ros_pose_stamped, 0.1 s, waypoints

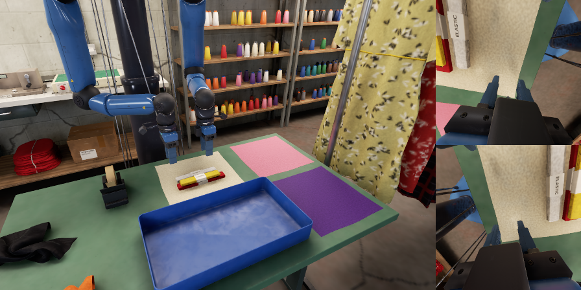R 275 20 43, 0 1 -100, 100 0 0, 39. L 275 171 38, 0 0 -100, -100 0 0, 40. Base. Camera 1084 -148 548, -79 36 -49, 42 91 -1
right_pose: {position: {x: 0.2754, y: 0.0196, z: 0.0431}, orientation: {x: -0.708, y: -0.706, z: -0.002, w: 0.002}}
right_gripper: {position: 0.0393}
left_pose: {position: {x: 0.2752, y: 0.1713, z: 0.0382}, orientation: {x: -0.707, y: 0.708, z: 0.000, w: 0.002}}
left_gripper: {position: 0.0402}
base: {forward: 0.0000, left: 0.0000, turn_left: 0.000}

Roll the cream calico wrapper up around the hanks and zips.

right_pose: {position: {x: 0.2727, y: 0.0187, z: 0.0351}, orientation: {x: -0.708, y: -0.706, z: -0.002, w: 0.002}}
left_pose: {position: {x: 0.2743, y: 0.1695, z: 0.0322}, orientation: {x: -0.704, y: 0.710, z: 0.000, w: -0.003}}
base: {forward: 0.0002, left: -0.0001, turn_left: 0.000}
